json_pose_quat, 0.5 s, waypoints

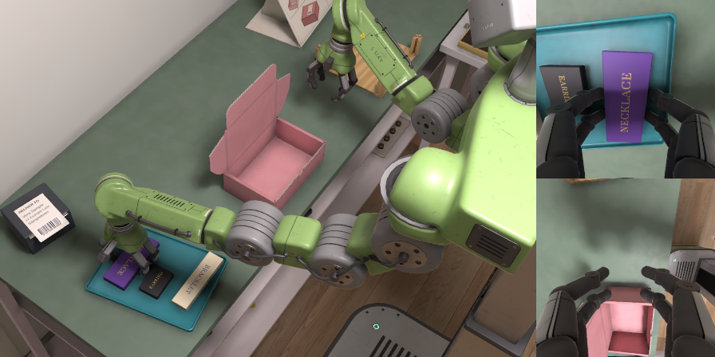R 503 -292 152, 11 0 -99, -99 0 -11, 44, tips 19 -30 146, 18 30 146, -18 30 146, -18 -30 147. L 635 333 20, 0 0 -100, 99 11 0, 61, tips 19 41 147, 18 -37 146, -18 -37 147, -18 35 146. Base. Camera -34 810 1365, 33 -51 -80, -82 -57 3
{"right": {"position": [0.503, -0.292, 0.152], "rotation": [0.038, -0.705, 0.707, -0.038], "gripper": 0.044, "thumb": [0.019, -0.030, 0.146], "index": [0.018, 0.030, 0.146], "middle": [-0.018, 0.030, 0.146], "ring": [-0.018, -0.030, 0.147]}, "left": {"position": [0.635, 0.333, 0.020], "rotation": [0.001, 0.668, 0.744, 0.000], "gripper": 0.061, "thumb": [0.019, 0.041, 0.147], "index": [0.018, -0.037, 0.146], "middle": [-0.018, -0.037, 0.147], "ring": [-0.018, 0.035, 0.146]}, "base": [0.000, 0.000, 0.000]}

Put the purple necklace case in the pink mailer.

{"right": {"index": [0.018, 0.031, 0.146]}, "left": {"position": [0.624, 0.329, 0.067], "gripper": 0.040, "thumb": [0.019, 0.033, 0.147], "index": [0.018, -0.028, 0.146], "middle": [-0.018, -0.029, 0.146], "ring": [-0.018, 0.029, 0.146]}}
